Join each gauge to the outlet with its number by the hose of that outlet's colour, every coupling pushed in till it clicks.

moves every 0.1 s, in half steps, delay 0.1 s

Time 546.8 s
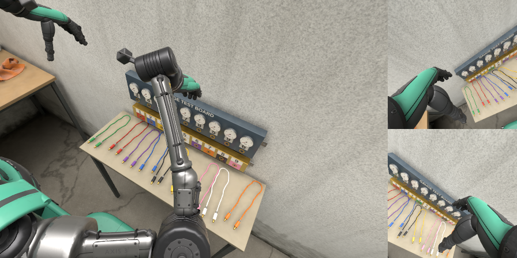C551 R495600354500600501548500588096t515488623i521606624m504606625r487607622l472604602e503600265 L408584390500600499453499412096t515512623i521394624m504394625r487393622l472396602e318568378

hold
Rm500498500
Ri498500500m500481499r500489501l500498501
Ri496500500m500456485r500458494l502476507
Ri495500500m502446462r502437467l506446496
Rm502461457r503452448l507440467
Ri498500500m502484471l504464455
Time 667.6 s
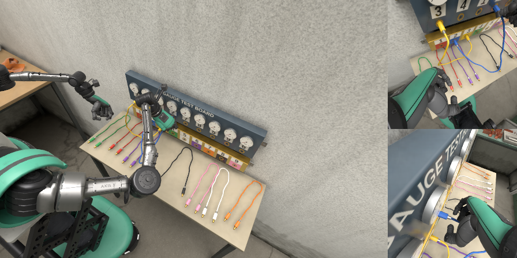C551 R481685406492588546584531455015t517526607i517568608m507544574r490540566l479539559e472656312 L401691408503571430439445442015t517474606i517432607m507457574r490460566l479461560e299646423

R472490426500460496500 L500544502518564480500
R470502430500444494500 L500546502516564479500
R473514444500434494500 L500548504512562477500
R476520458502432494500 L502546504510564475500
R480526472502430494500 L500548504506564475500
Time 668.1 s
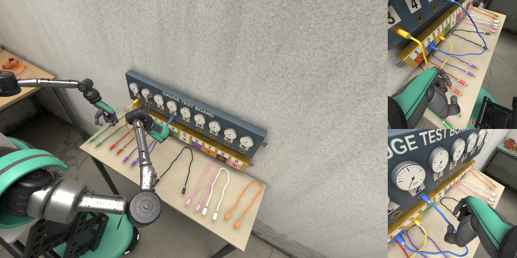C551 R473685390478589540596526495015t517526607i517568608m507544574r490540566l479539559e475648287 L401703409482581445408466481015t517474606i517432607m507457574r490460566l479461560e304653421

R480530480504430496500 L500550502504564474500e529530492
R481530486506430496500 L500552502500560474500e533530491
R477532490506430496500 L500554502498558476500
R475534494506428496500 L500554502496552478500
R476534498508430497500 L500550502497546482500
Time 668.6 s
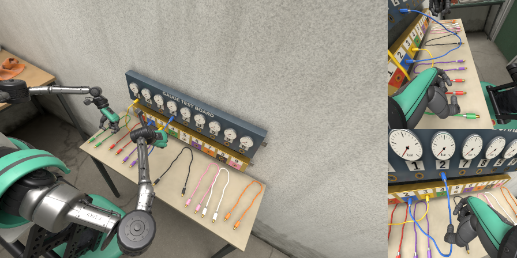C551 R467693385463590524582520553015t517526607i517568608m507544574r490540566l479539559e473641274 L401717410474586457406488532015t517474606i517432607m507457574r490460566l479461560e313662418

R474536500508430499500 L498550500495536486500
R470536502508430499500 L500546498495530488500
R464536503508430499500 L500542498497520492500
R462534505510430499500 L500534500500514496500
R458534507510430501500e501536536 L498520500500506498500
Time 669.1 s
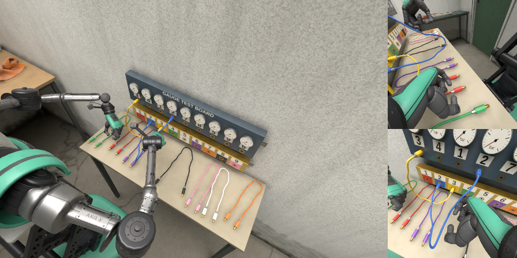C551 R458703385456590502530513595015t517526607i517568608m507544574r490540566l479539559e473645277 L401729411472588461418500557015t517474606i517432607m507457574r490460566l479461560e323667414

R456536508508430501500e500542546
R453534510508428503500
R451536510506430503500
R451534512506432503500
R451532512506434503500
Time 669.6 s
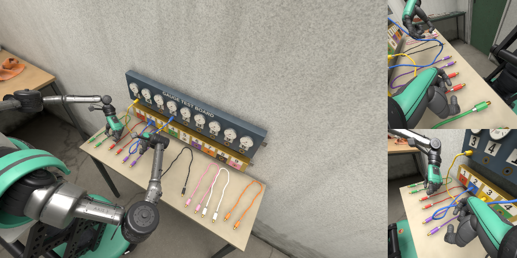C551 R448711386458589483475507597015t517526607i517568608m507544574r490540566l479539559e472658291 L401730411473588461418500558015t517474606i517432607m507457574r490460566l479461560e323667414

R453528512506440505500
R457526512504448506500
R465522511502458504500
R469518509502464502500l500499500
R476514506502472502500
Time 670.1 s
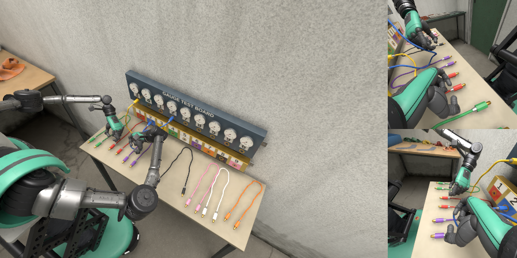C551 R438718389465588468434501575015t517526607i517568607m507544574r490540566l479539560e468666307 L401730411473588461418500558015t517474606i517432607m507457574r490460566l479461560e323667414

R480510504500478502500
R490504503500488500500
hold
R500500500m499500500
hold
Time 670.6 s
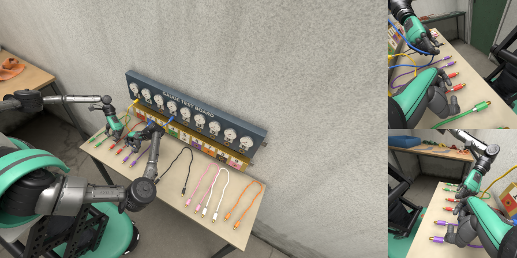C551 R435720390469588465425500566015t517526607i517568607m506544574r490540566l479539560e466668311 L401730411473588461418500558015t517474606i517432607m507457574r490460566l479461560e323667414

L500502498
L501512490500504500500
L504522478500508500500
L504530472500510500500
Rm500499500 L504534474502508500500
Rr500499500 L503534482
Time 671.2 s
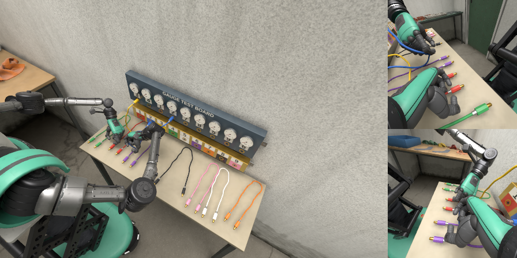C551 R435720390469588465425500567015t517526607i517568608m506544574r490540566l479539560e466668310 L402735407471588463421500562015t517474606i517432607m507457574r490460566l479461560e326670411

L501528490500504498500
L500522496
L500516498500500500500
Rm501501500
Rr499501499 L498506500m499500502
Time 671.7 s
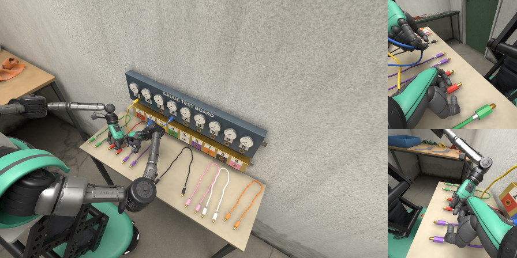C551 R435720390469588465425500567014t517526607i517568607m506543574r490540566l479539560e466668310 L403740405471588463422500563015t517475606i517432607m507457572r490460566l479461560e328671410

hold
Lt500500501m499500503
hold
Lt500498500i500502500
Rm499500501r501500500 Lt500492500i501508500m500499502
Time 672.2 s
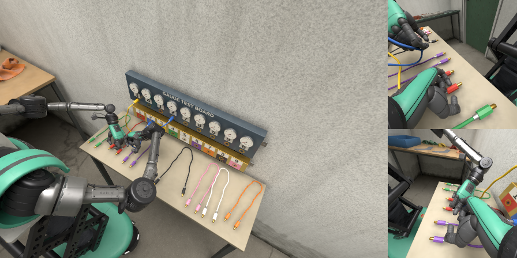C551 R435720390469588465425500567015t517526607i517568607m507544574r489540565l479539559e466668310 L403740405471588464422500563015t517474606i517432607m506457573r490460566l479461560e328671410

L496504500t501489498i501506498m501499501l500500499
Rr500500501 Lt502481492i503517491m501500499r500499498l500500498
Rr500500501 Lt504474483i506524482m500500497r500500497l501500497
Lt504474482i506525481m500500497r500500497
Rm500500499 Lt504473481i506526481m500500497r500500497l501500497
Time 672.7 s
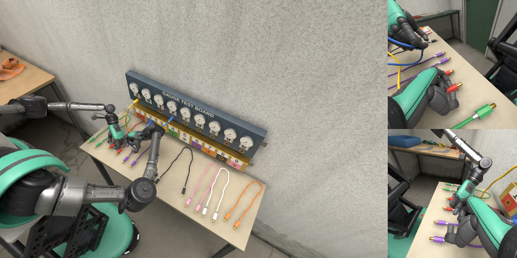C551 R435720390469588465425500567015t517526607i517568608m506544575r490540566l479539560e466668310 L402741405470588464422500563000t519463604i518440605m506456570r490460564l479461558e328671409

Lt503477485i506524485m500500497r500500497
L500498498t502481488i505522487m500500497r500500497l500500498
Lt502480487i505523486m500500497r500500497l500500498
Lt502479486i505523485m500500497l500499498
L500494500t502482488i504519488m500500497r500499497l500499498
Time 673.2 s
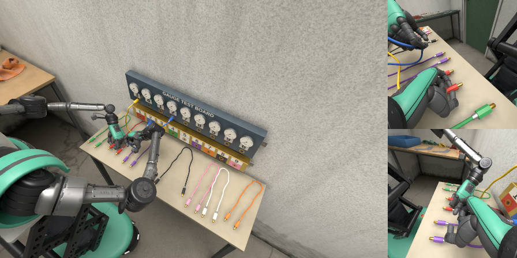C551 R435720390469588465425500567015t517526607i517568607m506544574r490540566l479539560e466668310 L402741405470588464422500563000t518463605i518439606m507456565r491460559l479461554e328671410

L498488500t501486492i503516492m500500497l500499498
L496476500t501490494i502512494m500499498r499499498l500499498e489488513
Rm500499500r500500499 L492468501m500498499
L480458498
R496500500498498500500 L465454495m500500501r500498499l500499500
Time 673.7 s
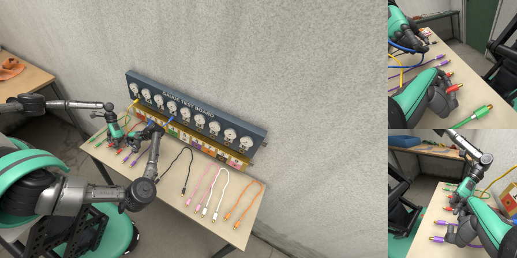C551 R435720390469588465425500567014t517526607i517568607m506543574r490540566l479539560e466668310 L400735404470588464422500563002t518464605i518440606m507455561r490459556l478459551e323669413

R483494509498492500500r499500500 L453454494
R466490521500482500500 L445458494t502486492i503515491
R448498532500474500500m500501500 L445466494t503482490i504518489
R439512535500468500500e466506575 L451474494t503479487i504520486
R446532533500472500500e464508569 L461482495t504477484i504522484
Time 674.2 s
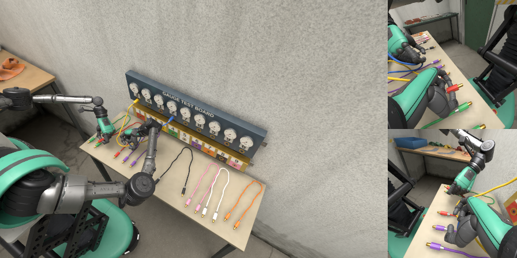C551 R427719394473588461417500556014t517526607i517568607m506543574r489540566l479539560e462669322 L389725403470588464422500563001t518464604i519440606m507455562r490457556l478458551e307666416

R460548521500480498500r501500500 L472488496t504477485
R467556509498486498500 L484494497t503481489i504519488m500499499r500499499l500499499
R470548502496486496500 Lt502485492i503516491m500499498r500499498l500499498
R478532500r500500501l500501500 L494498500t502489495i502512494
Lt502490495i502511494m500500501r499500500l501500500
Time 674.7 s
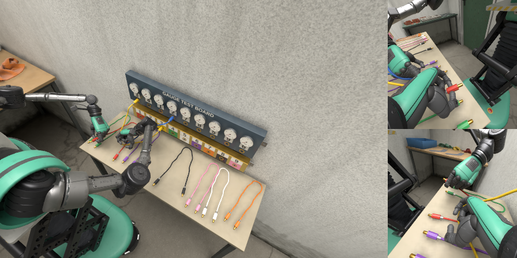C551 R422729399475588460413497549015t517526607i517568608m506544574r491540566l479539559e456672328 L384723402470588464422500563002t518464605i518440606m506454561r490456554l478457550e303665416

hold
Rr499500500
hold
R486506495
R483506489496482494500
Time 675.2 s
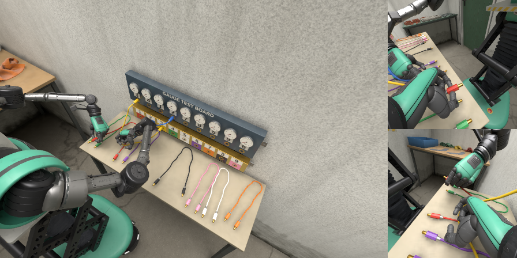C551 R422729399476588460412498548015t517526607i517568608m506544574r490540566l479540560e456672328 L384723402470588463422500563003t518465605i518440606m506454562r489457555l478458550e303665416

R480508482494472495500
R476508476494462495500
R472510472494458495500
R468510473494460495500
R464512477491464493500l500499500 L494500502500500498500
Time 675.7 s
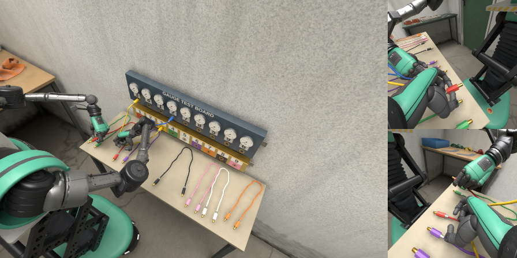C551 R422729394483589457405498532015t517526607i517568608m506544574r490540566l479540560e455672330 L384723402470588464423499563003t518465605i518440606m506454562r489457555l478458550e303665416

R464512483
hold
R463514491491478489500r499501500
hold
R463514489
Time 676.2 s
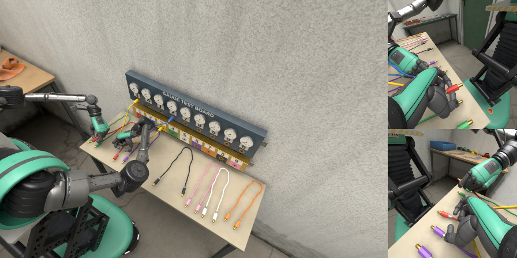C551 R422729393484589457404496528015t517526607i517568608m506544574r490540566l479539560e455672330 L384723402470588464423500563003t518465605i518440606m506454562r489457555l478458550e302665416

R453522484489474487500
R440530479489472485500
R429540472489470483500
R492498505500500498500l501500500
R495492506
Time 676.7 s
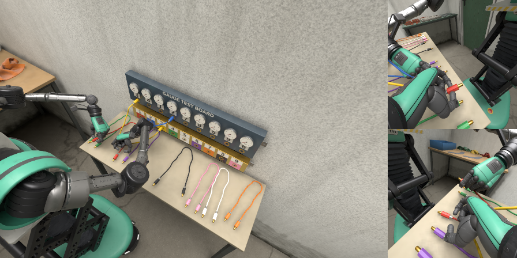C551 R421731392483590459405495530015t517526607i517568608m506544574r491540565l479539559e456673326 L385723402470588464423500563003t518465605i518440606m506454562r489457555l478458550e303665416

hold
hold
hold
Rl500501500
hold
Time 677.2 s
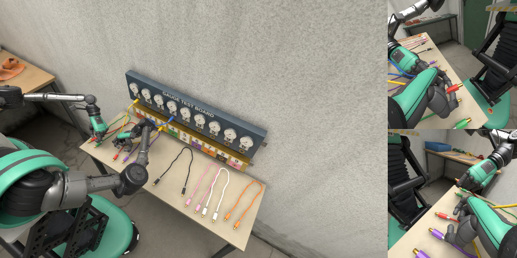C551 R422730393479589460406493533015t517526607i517568608m506544574r490541566l479539560e456673327 L384723402470588464422500563003t518465605i518440606m506454562r489457555l478458550e302665416

hold
hold
Rr500499500
Rl500499500
R491500493496494494500
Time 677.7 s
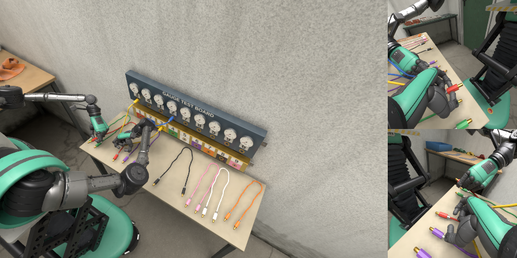C551 R422730394480589460406494533015t517526607i517568608m506544574r490540566l479540560e456673327 L384723402470588464422500563003t518465605i518440606m506454562r489457555l478458550e302665416

R499492486495502492500r500500501
R509484483495508492500
R517480483498512494500
R525476484498514496500
R529476482500516498500
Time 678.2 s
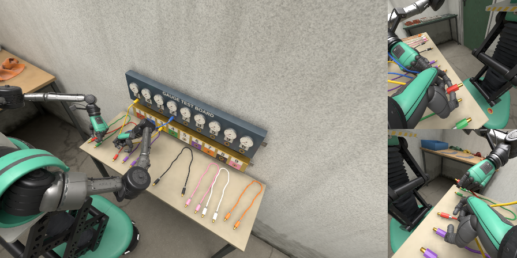C551 R424725390478589461409496542015t517526607i517568608m506544574r490540567l479539560e460672320 L383723402471588463422500563003t518465605i518440606m506454562r489457555l478458550e302665416

R527476484500518498500
R521480486500516498500r500501500
R513486491500510500500
R506494498500506500500
R502498500
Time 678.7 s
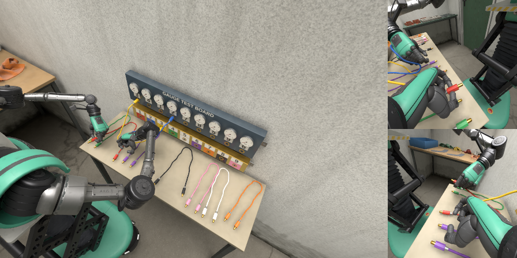C551 R429721387475590464414497552015t517526607i517568608m506544574r490540566l479539560e464670313 L383723402470588463422500563003t518465605i518440606m506454562r489457555l478458550e302665416

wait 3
Rr500500499
R502500500
hold
hold
R503498484
R505496467l500501500
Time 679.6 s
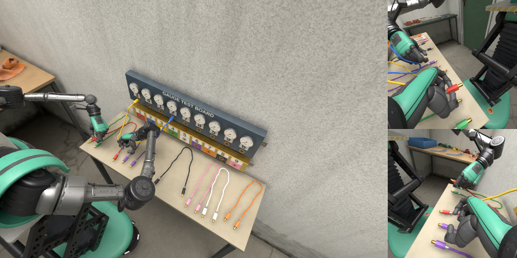C551 R429721387475590464415497552015t517526607i517568608m506544574r490540566l479539560e465670312 L383723402470588463422500563003t518465605i518440606m506454562r489457555l478458550e302665416

R508494455r500500501
R508492453
R508492453
R508492453e516480456
R508494453l500499500e515478459
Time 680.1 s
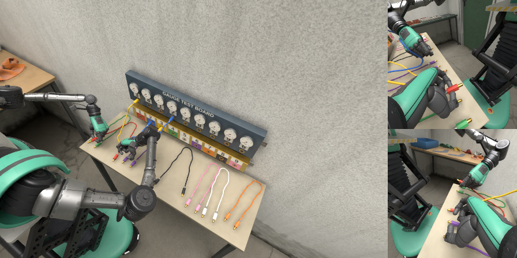C551 R431720376475590464415497552015t517526607i517568608m506544574r490540566l479540560e468666300 L383723402470588463422500563003t518465605i518440606m506454562r489457555l478458550e302665416

R508494453
R509494459
R505494467
R505496482
hold
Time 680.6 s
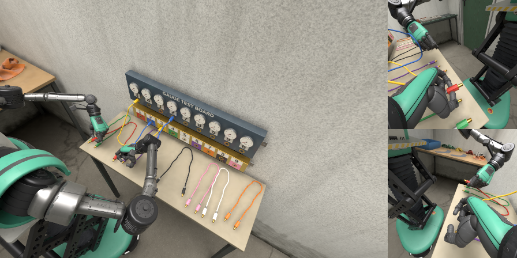C551 R432718366475590464415497552015t517526607i517568608m506544574r490540566l479539560e470662291 L383723402470588463422500563003t518465605i518440606m506454562r489457555l478458550e302665416

R500500500
hold
hold
hold
R493500509500516500500
R487500517500532500500
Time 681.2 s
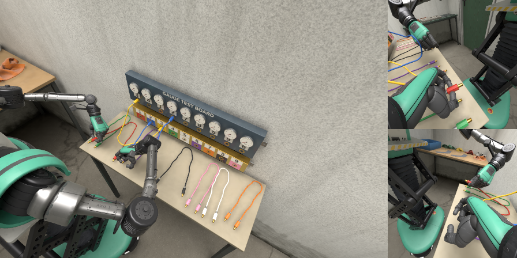C551 R432718365475590464415497553015t517526607i517568608m506544574r490540566l479539560e470662291 L383723402470588463422500563003t518465605i518440606m506454562r489457555l478458550e302665416

R484500523500542500500
R484500525500546500500
R484500527500546500500
R486500529500546500500
R489502531502546500500
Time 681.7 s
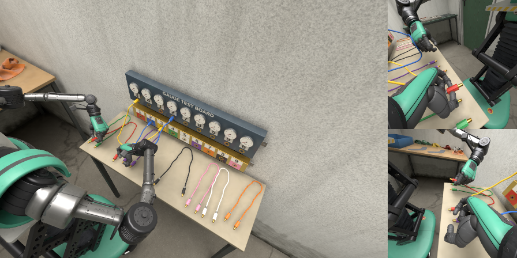C551 R428719373462589476444498583015t517526607i517568608m506544574r490540566l479539560e470660285 L383723402470588463422500563003t518465605i518440606m506454562r489457555l478458550e302665416

R491502531502546500500
R492500531500546500500l500501500
R495500533500546500500
R497500534500544500500
R499502534500544500500l501500501e502496500
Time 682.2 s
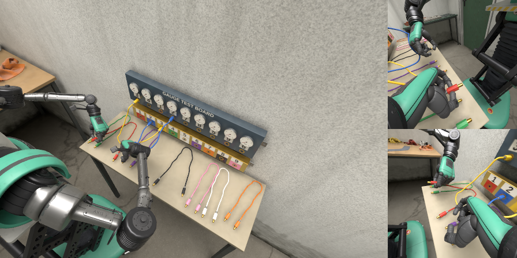C551 R426719381456590492477498597015t517526607i517568608m506544574r490540566l479540559e470659282 L383723402470588463422500563003t518465605i518440606m506454562r489457555l478458550e302665416

R503502534500544500500
R505500534500544500500
R504500530500540500500
R504500526502534500500
R503500516500520500500
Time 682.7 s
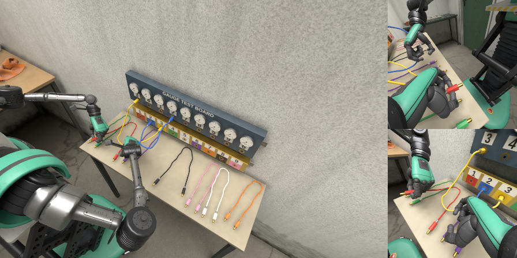C551 R427719391456589509516498599015t517526607i517568608m506544574r490540567l479539560e469661283 L383723402470588463422500563003t518465605i518440606m506454562r489457555l478458550e302665416

R500500506500508500500l500499500
R502498502
hold
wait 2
R500502498l500500499
R500504496
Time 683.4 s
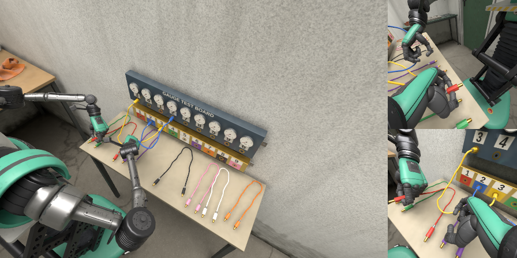C551 R427719392457589511520498598015t517526607i517568608m506544574r490540567l479538560e469662283 L383723402470588463422500563003t518465605i518440606m506454562r489457555l478458550e302665416

R500508494l500501500
R500508494
R500508494
R500506496
R500506496
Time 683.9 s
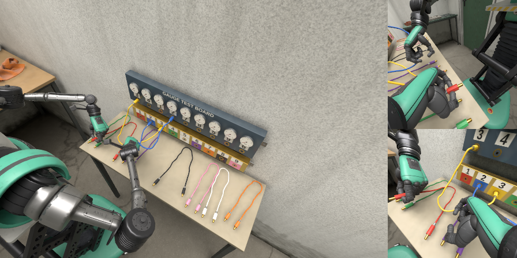C551 R427722390457589511520498598015t517526607i517568608m506544574r490540567l479539560e469662282 L383723402470588463422500563003t518465605i518440606m506454562r489457555l478458550e302665416

R500506494
R500506494
R500506494
R500508494
R500508494
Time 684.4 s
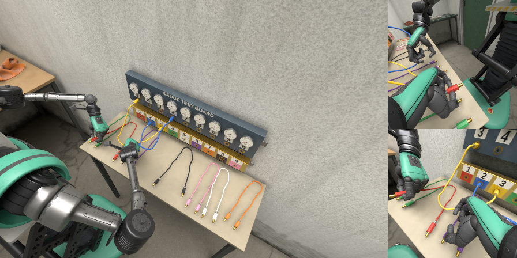C551 R427723389457589511520498598015t517526607i517568608m506544574r490540567l479539560e469662281 L383723402470588463422500563003t518465605i518440606m506454562r489457555l478458550e302665416

R500506494
R500506494
R500506494
R500508494l500499500
R500508494
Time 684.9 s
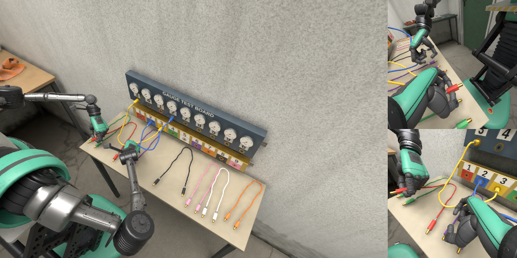C551 R427725388457589511520497598015t517526607i517568608m506544574r490540567l479539560e468662280 L383723402470588463422500563003t518465605i518440606m506454562r489457555l478458550e302665416

R500508494
R500506494
R500506494
R500506496
R500506496l500501500
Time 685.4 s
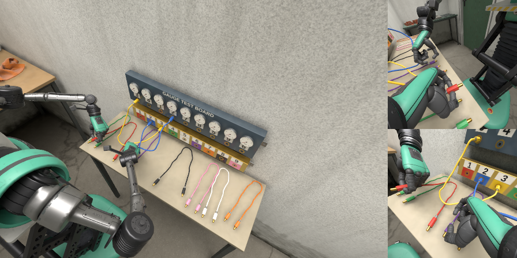C551 R427727386457589511520498598015t517526607i517568608m506544574r490540567l479538560e468662279 L383723402470588463422500563003t518465605i518440606m506454562r489457555l478458550e302665416

R500506494
R500506494
R500508494
R500508494
R500506494
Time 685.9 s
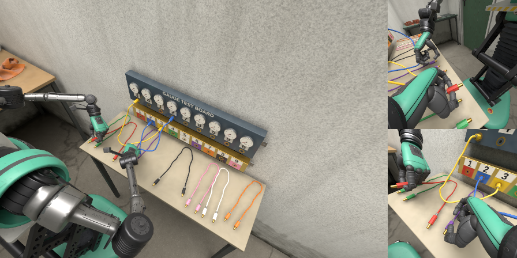C551 R427729385457589511520498598015t517526607i517568608m506544574r490540567l479539560e468662278 L383723402470588463422500563003t518465605i518440606m506454562r489457555l478458550e302665416

R500506494
R500506494
R502506494
R502506496
R500508494
